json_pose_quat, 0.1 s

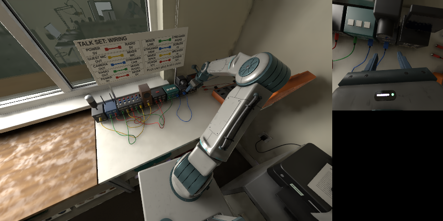R 585 -264 113, 42 17 -89, 36 -93 0, 55. Base. Camera -2 126 638, 62 -21 -75, -32 -95 0
{"arm": {"position": [0.585, -0.264, 0.113], "rotation": [0.044, -0.957, -0.177, -0.227], "gripper": 0.055}, "base": [0.000, 0.000, 0.000]}

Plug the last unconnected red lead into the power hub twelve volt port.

{"arm": {"position": [0.599, -0.319, 0.102], "rotation": [0.045, -0.955, -0.192, -0.222]}}
